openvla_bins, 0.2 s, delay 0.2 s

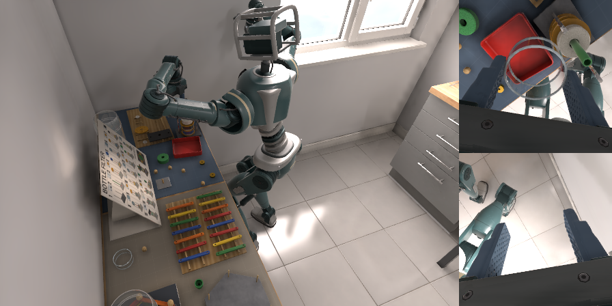R 91 -568 1527, -19 72 67, -8 -69 72, 60. L -246 -223 1324, -2 73 68, 58 -55 60, 63. Base. Camera 979, 2 -72 -69

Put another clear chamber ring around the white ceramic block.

128 128 128 128 128 128 138 129 128 128 128 128 128 135 128 128 128
